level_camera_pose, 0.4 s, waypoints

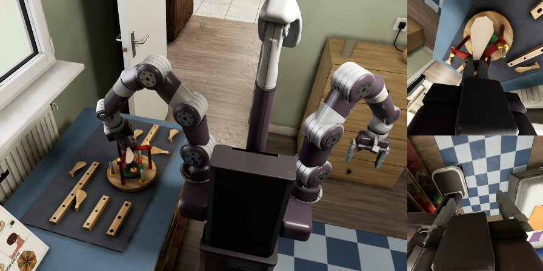R 632 862 906, 0 100 0, 98 0 -21, 94. L -262 937 1036, 20 94 27, -94 26 -21, 11. Base. Camera 1166, 3 65 76, 100 -5 0
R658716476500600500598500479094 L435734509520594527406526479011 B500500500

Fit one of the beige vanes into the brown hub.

L434735509520595525406526479000
